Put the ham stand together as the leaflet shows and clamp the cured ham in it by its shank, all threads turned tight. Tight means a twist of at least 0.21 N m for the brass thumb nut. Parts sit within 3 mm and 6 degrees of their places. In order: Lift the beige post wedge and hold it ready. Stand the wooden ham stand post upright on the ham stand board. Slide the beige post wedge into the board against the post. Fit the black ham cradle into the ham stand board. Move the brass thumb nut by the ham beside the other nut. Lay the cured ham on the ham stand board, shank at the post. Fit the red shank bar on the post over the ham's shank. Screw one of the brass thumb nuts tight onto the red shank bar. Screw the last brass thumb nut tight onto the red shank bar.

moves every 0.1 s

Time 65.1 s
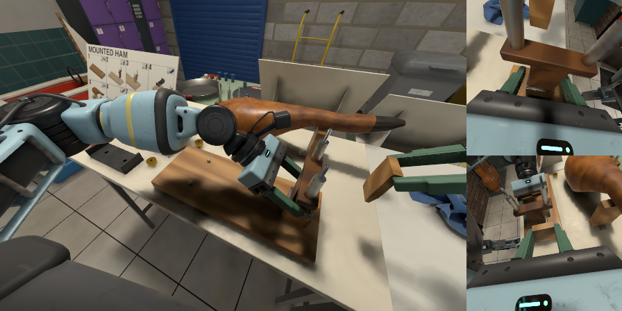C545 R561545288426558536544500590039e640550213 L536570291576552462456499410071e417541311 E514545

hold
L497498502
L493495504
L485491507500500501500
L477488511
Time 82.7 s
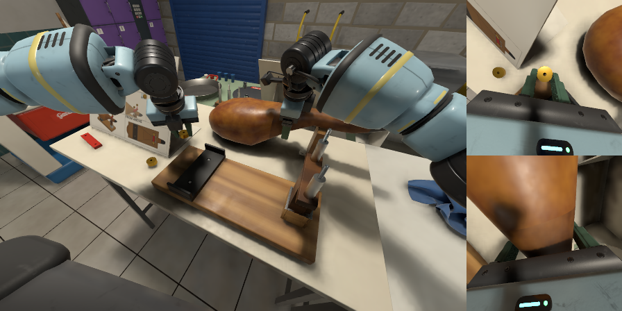C545 R545570358516593533539463584092e582534279 L461572345493593536598500518028e392523298 E514545

R500500502500500500500 L459491474499494500500e465502475
R502500503500498500500 L455501477499493500500e465508473
R503499505500496500500 L453508482500493501500e465513471
R504499506500495500500 L453515487500493501500e467517470
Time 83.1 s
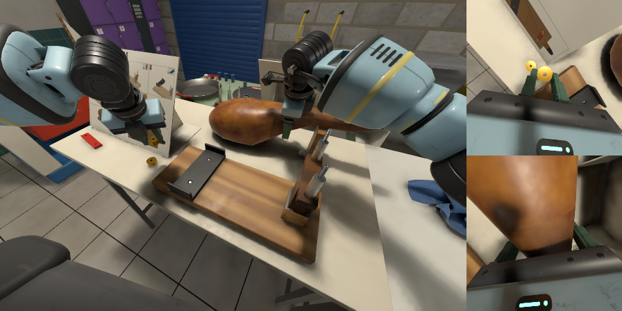C545 R546570359516593534537463585092e582534279 L445571335491593535596500526028e377526286 E514545

R504498507500494501500 L454520491499493500500e470518469
R505498508500494501500 L456525495499494500500
R505498508500493500500 L460527499500494501500
R505498507500494500500 L468528501500495501500
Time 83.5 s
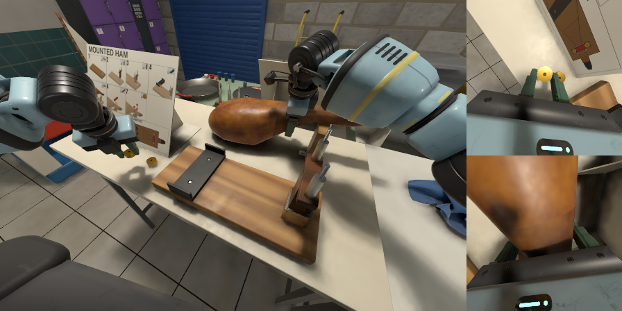C545 R547570362512593536529463588092e582535279 L425580332487594533593500536028e365534273 E514545

R505497507500494500500 L478526501500497500500
R505497508500493500500 L488520500
R505497508500494500500 L496514500
R504498507500495501500 L499508500
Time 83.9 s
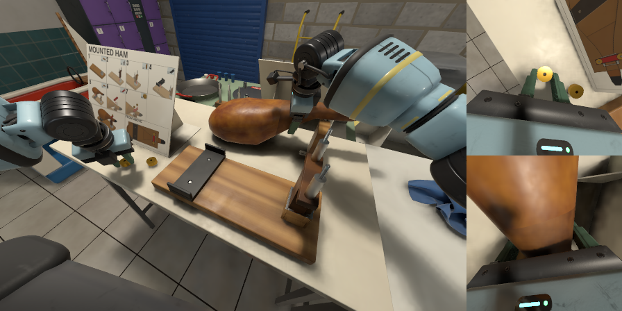C545 R549570365508593537519462591091e582535279 L417590332486594532592500539028e363538269 E514545

R503498506500495501500 L500504500
R503497504500497500500
R502497503499498500500 L500502500500500500522
hold
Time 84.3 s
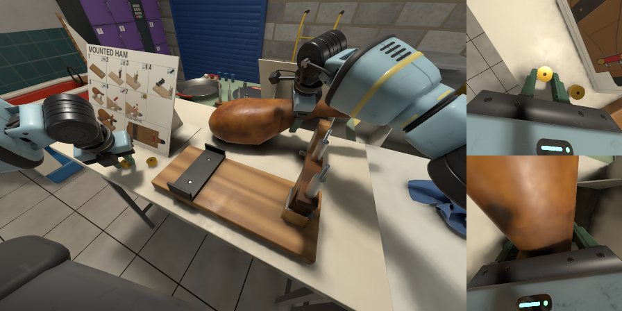C545 R550570367506593537512462592091e581535279 L417591332486593533592500539028e362538269 E514545

hold
hold
hold
hold
L501495499
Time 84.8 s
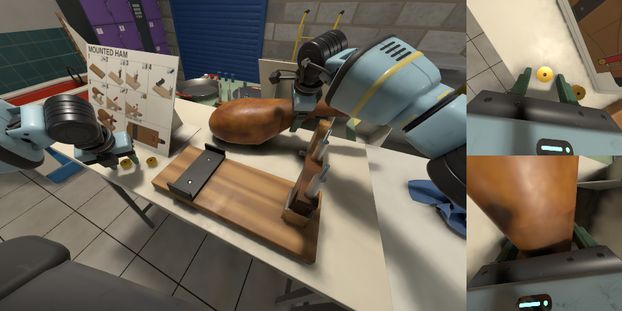C545 R550570367505593537511462592091e581535279 L417592332486593533592500539050e362538269 E514545

L503489498500499500500
L510481497501497498500
L519476496501495495500
L534474498502491492500
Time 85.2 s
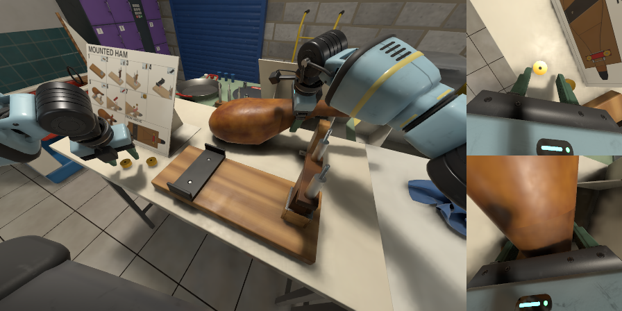C545 R550570367505593537511462592091e581535279 L421584331488594533590496543050e364536271 E514545

L547476502503487488540e520483527
L556478509504485486540e526479532
L557479517503484485540e530482534
L557481524502484484540e534485534
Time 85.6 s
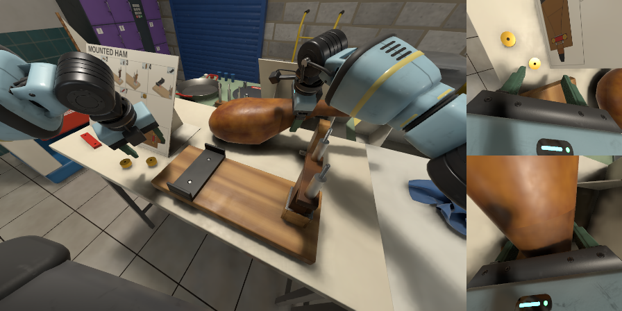C545 R550570367505593537511462592091e581535279 L444574335498593536576478561078e374528284 E514545

L555484529502484483530e536487531
L552485534501483483500e535492528
L549485539501482482500e534496525
L544486542500481480500e530498520
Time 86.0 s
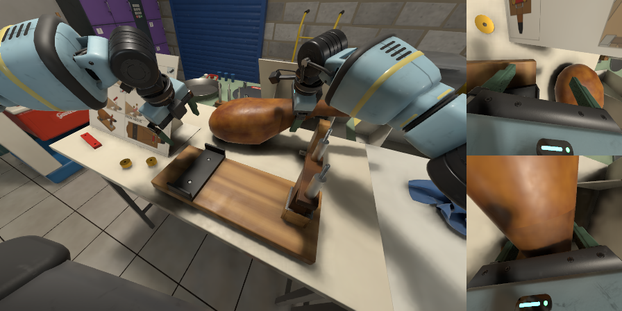C545 R550570367505593537511462592091e581535279 L467567349512592538550461577108e390524297 E514545

L538487543499481479500e528500517
L527491536499483481500
L516494527499486485500
L507497515500492491500
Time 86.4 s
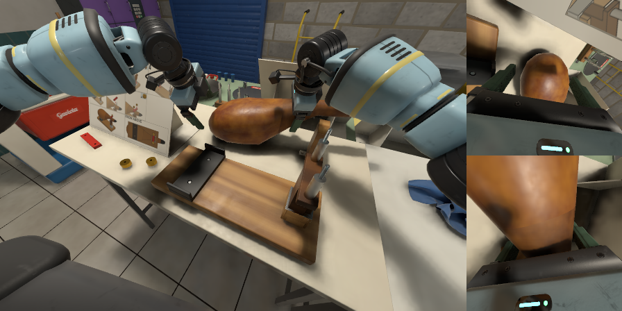C545 R550570367505593537511462592091e581535279 L480563365526587541517454587108e400525303 E514545

hold
hold
hold
hold
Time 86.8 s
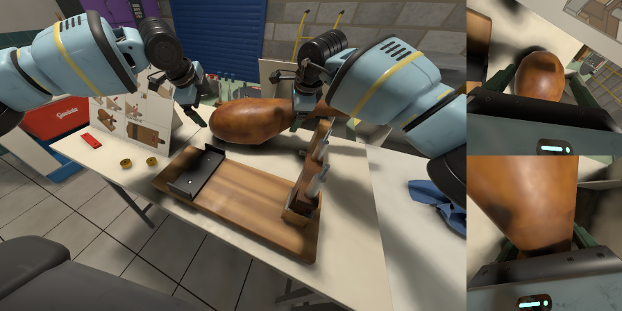C545 R550570367505593537511462592091e581535279 L480563366528586542514453587108e400526303 E514545

hold
L500503501
L500507503
L500513506500500501500
L501518509500499502500
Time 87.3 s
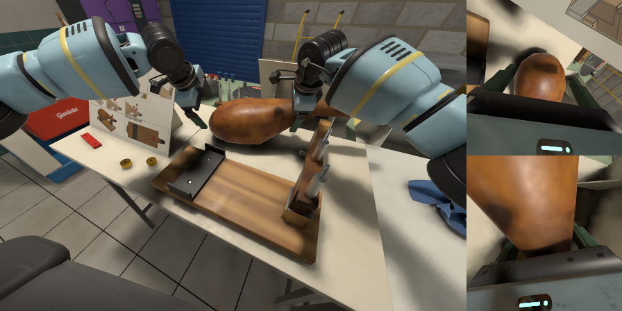C545 R550570367505593537511462592091e581535279 L480566368527587542514453587108e400527304 E514545

L502522511
L503524512e508508505
L503524512500500501500e508508505
L504521510e509507505
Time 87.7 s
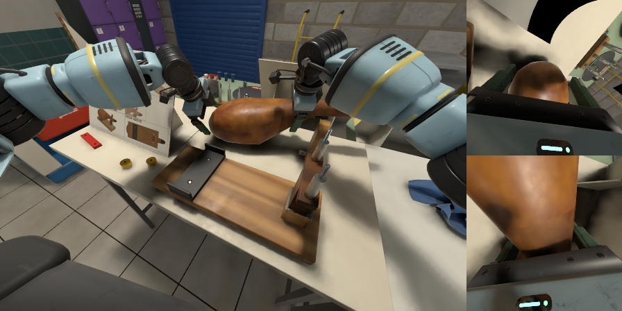C545 R550570367505593537511462592091e581535279 L481576373525587542514454588108e404531306 E514545

L505519508
L504516508
L504513506
L503509504
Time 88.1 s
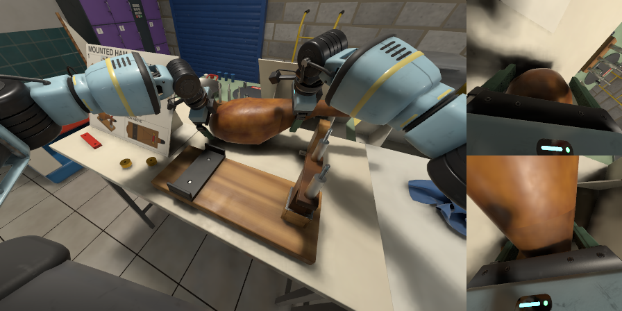C545 R550570367505593537511462592091e581535279 L483583376525587542514454588108e407534307 E514545

L502506503
L501503502
hold
hold
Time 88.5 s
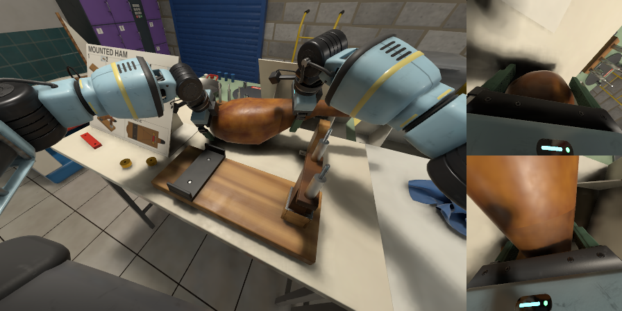C545 R550570367505593537511462592091e581535279 L484585377525587542514454587108e408535308 E514545

hold
hold
L500499500501499500494
L501499499
R497497499 L504499498501499501494
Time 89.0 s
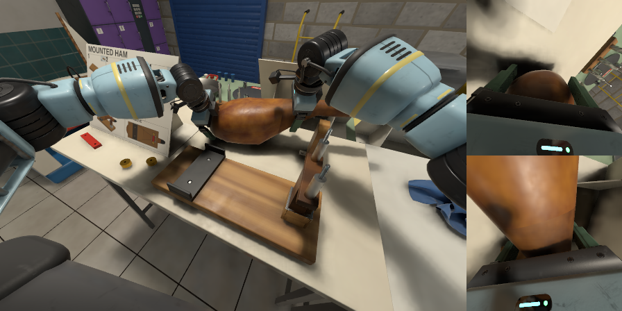C545 R550570367505593537511462592091e581535279 L484585377524587543513453587100e408535308 E514545

R494497499 L507499498500500501493
R491497499 L511499496500501500500
R487497499 L514499495
R485497500 L516499494
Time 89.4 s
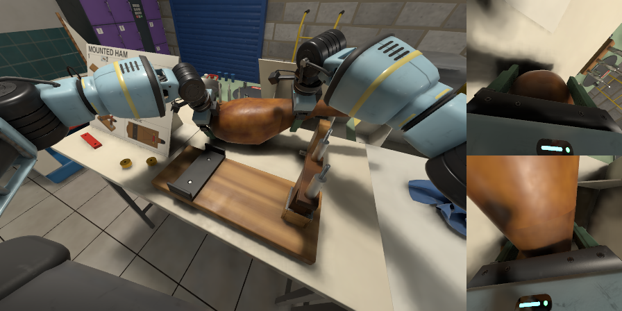C545 R550570367507593537511462592091e580534279 L484585378521587544513453587098e409535308 E514545

R483497500 L518499494499502498494
R482497499 L519499493
R481497499 L520499493
hold
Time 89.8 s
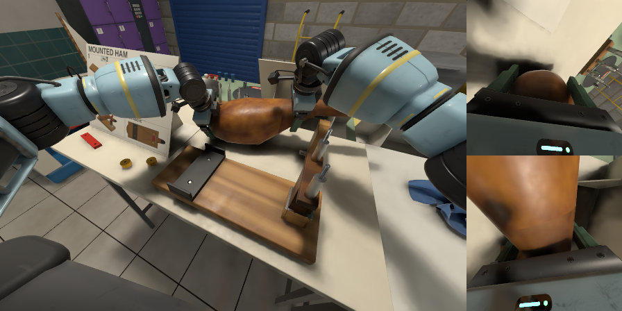C545 R550570367508593537511462592091e580534280 L484585378520587545513453587098e410535308 E514545

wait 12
R480498499
L521498493
R479497499 L521495493
L521492493
R479495499 L521488494
R478493499 L521484493
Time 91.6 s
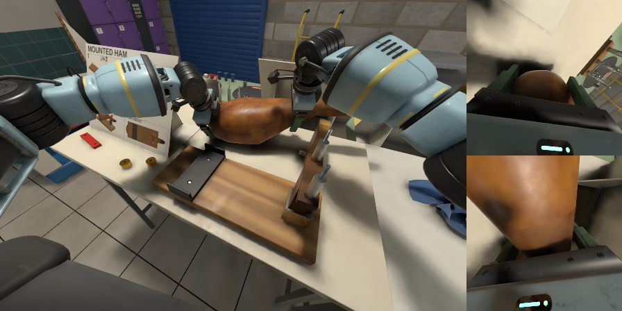C545 R550570367508593536511463592091e579534279 L484585377519588544513454588098e410534308 E514545

R478489497 L521479492
R478485496 L521473490e504488500
R478480495 L521469489
R478479494 L521468488
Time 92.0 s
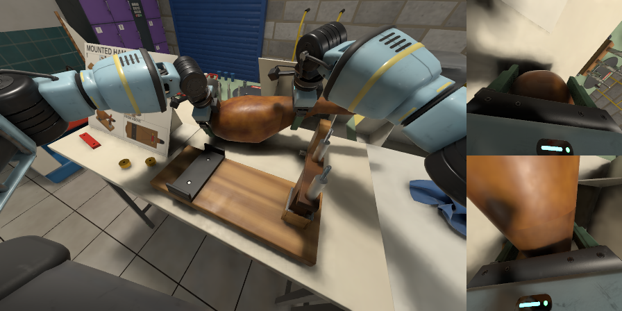C545 R550568366508594534512465593091e579532279 L483582376518589542514455588098e410532307 E514545

R477482495 L520472489
R477485496 L520475490
L520477491
L521479492
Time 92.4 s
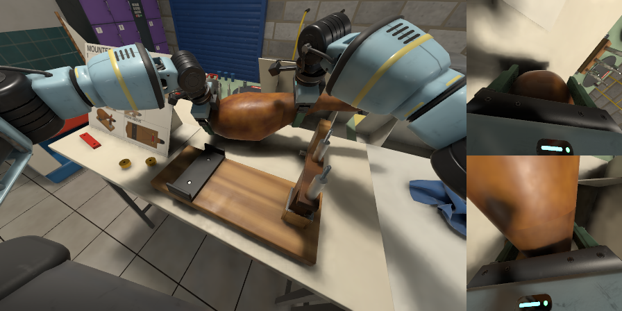C545 R550565365508594534512465593091e579531278 L483579375518589542514455588098e410531307 E514545

hold
L521480492
R478491498
hold
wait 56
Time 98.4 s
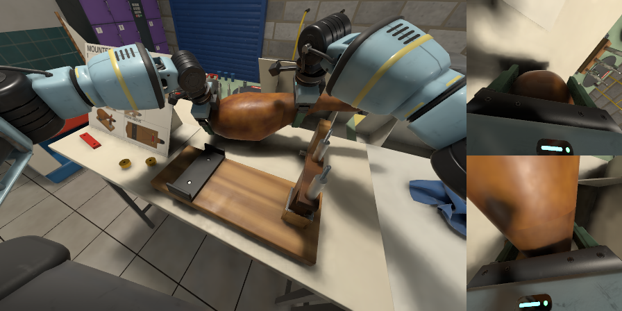C545 R550565365508594534512465593091e579531279 L483579376518589542514455588098e410531307 E514545

R477487497503498503500 L520477490
R477483496 L519473488502502494500
R475477493503497504500 L517466483502501494500
R474472490503496504500 L516460479502500494500
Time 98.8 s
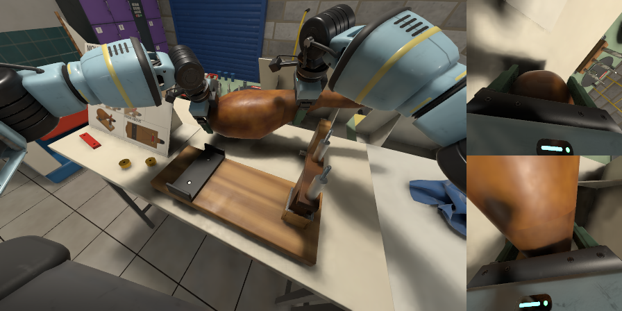C545 R549562364508593535510465593091e580529278 L483577374517589543513455588098e409529306 E514545

R473465486503496504500 L514454474502500493500
R472461481503496504500 L512450469502500493500e490480492
R471458476 L510448466e489476490
R471458471502498503500 L510448464502501494500
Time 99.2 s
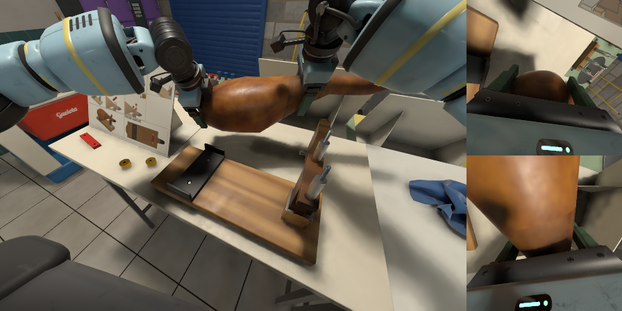C545 R546548356506593535506464593091e583524276 L479563363516588544509455589098e403523303 E514545

R470460468 L509450464502503494500
R469464465502501504500 L507453465502504494500
R468467462502503504500 L505456466502506494500
R467470461502504504500e501476491 L504459467501507494500
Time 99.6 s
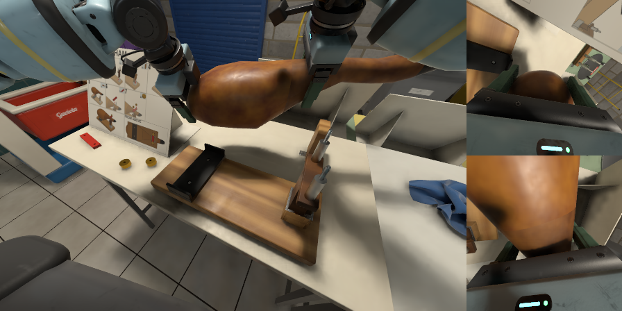C545 R541536342507593535510464593091e586517273 L474551351517589543512455588097e396518298 E514545

R466473460502505504500e499473490 L503463469501509493500
R465477460503507503500e495472490 L502467471502510493500
R463482461503508503500e491475492 L499472474501511494500
R462485463503509503500 L498475476501511495500
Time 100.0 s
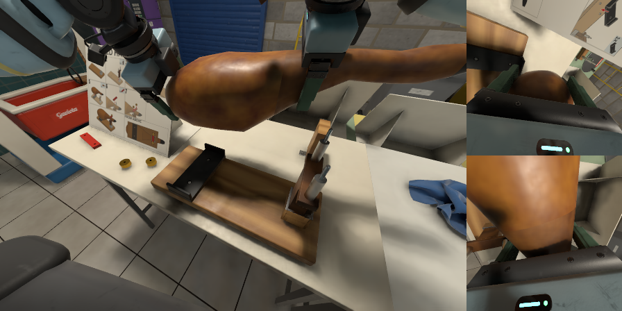C545 R534530328511593535518464591091e588507269 L469545344522588541521454586097e388518293 E514545

R460490466503509503500 L496480479501511495500
R459496468503509503500 L495486481500512495500
R460504472503508504500e480485499 L495494482500511494500
R462510476503507503500e481486498 L496501482500510495500
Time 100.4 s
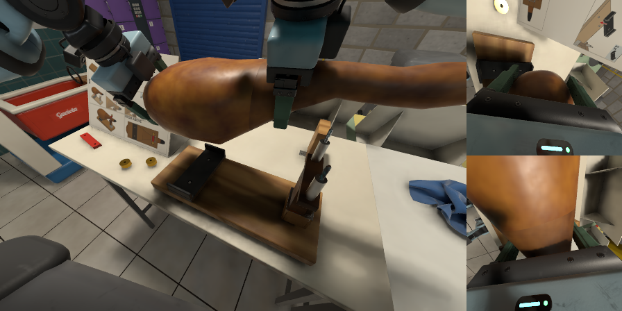C545 R523531314516593533531464588090e583502268 L461545339528588538532454583097e379522287 E514545

R466517480503505503500e483494502 L498507482500508495500
R471521484502504503500 L501512482499506495500
R477525489 L505516483
R482526493 L508517485499503496500
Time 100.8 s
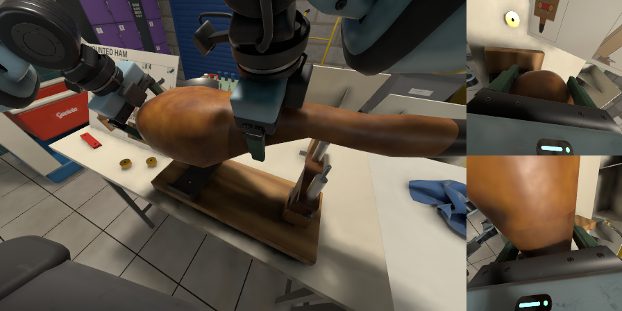C545 R515543307518593532536464586090e579503269 L454558335531588536537454580097e372529281 E514545

R486522496 L511514486e495504495
R488518497503499503500 L513509487
R488511499 L514503489500502495500
R488507500 L514499491
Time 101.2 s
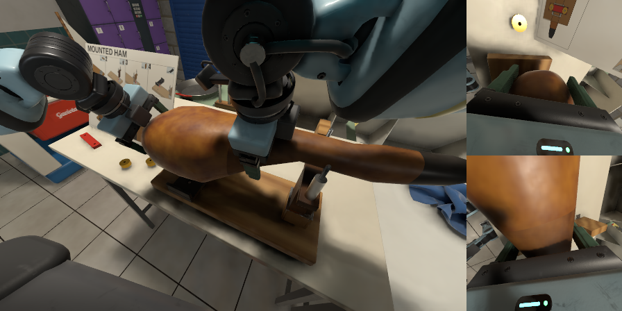C545 R515552305518593532536464586090e580507271 L454566334531588536537454580097e370532279 E514545

R488502501 L514495491
R488499501 L514491492
hold
hold
L514486491
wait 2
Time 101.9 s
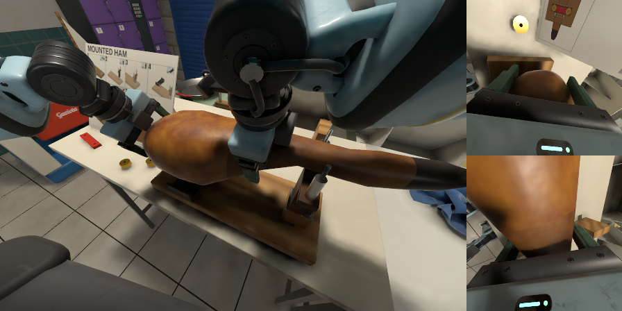C545 R515555305517593532536464586090e580508272 L454569334531588536538454580097e369533278 E514545

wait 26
R489495501 L515488492
R489496500503500503500 L515490492
R488499500 L515493492499503495500
R488500499502501502500 L515494492
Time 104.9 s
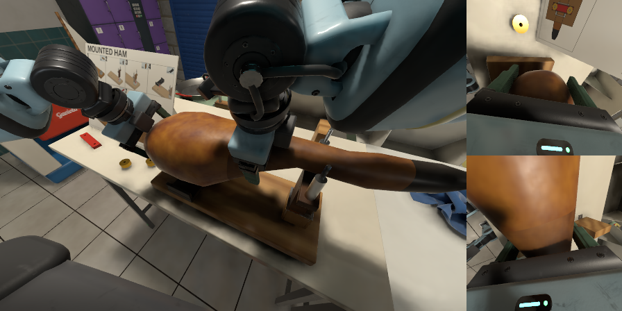C545 R515556305518593532537464586091e580509272 L454570334531588536538454580097e369534278 E514545

R488499499 L515494492499503495500
R489497500 L515491492
hold
L514487491
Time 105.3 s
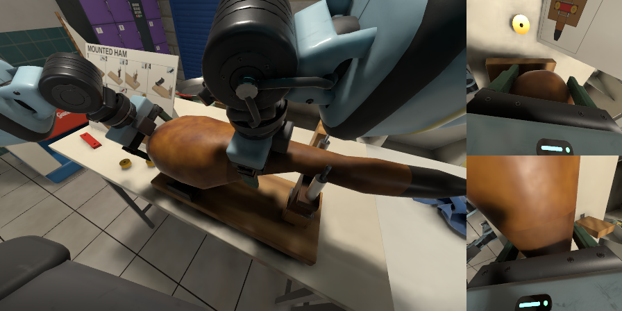C545 R515558305519593531537464585091e580510273 L454572334532588535538454580097e369534278 E514545

hold
hold
hold
hold
L514486492
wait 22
R488494501 L514487492500502495500
R488495501 L514488492
R488497500504500503500 L514489492
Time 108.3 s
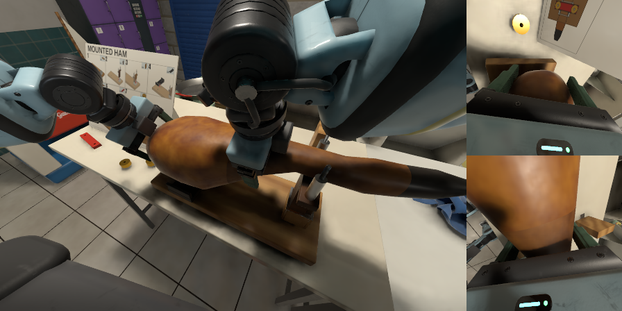C545 R515558305519593531537464585091e580510273 L455573334532588535538454580097e369534278 E514545

R488497500 L514490491501502495500
R488496501504499502500 L514490491
R488495501 L514489492
R488496501 L514489492
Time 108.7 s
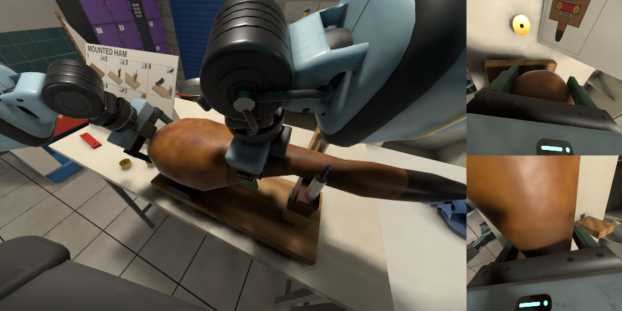C545 R515559304520593532537462585091e579510273 L455574334533587536538453579097e369535278 E514545

R488498501 L514491491
R489500502 L514493491
R489502502 L514496491
R489504502 L514497491
